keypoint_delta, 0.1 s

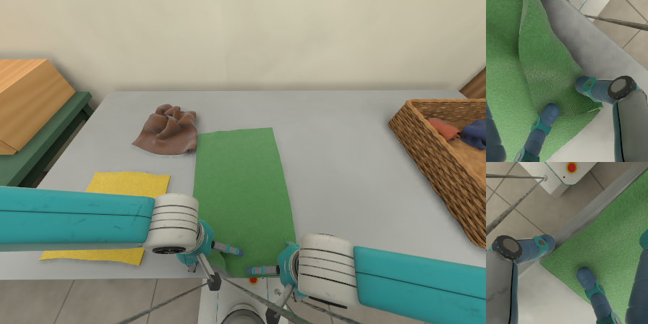R 108 473 32, 1 100 6, -4 -6 100, 33, tips 0 -24 123, 93 0 111, 0 22 122, -94 0 111. L -102 468 77, -1 100 2, -14 2 -99, 26, tips 0 20 123, 96 0 109, 0 -20 123, -96 0 108. Base. Head 0 54. Camera 485, 0 81 58, 100 0 0

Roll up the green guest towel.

R500501499500500511500500495t500506498i502500498m500494498r498500498 L500501499501500506499500492t500495498i499500501m500506498r500500500 B500500500
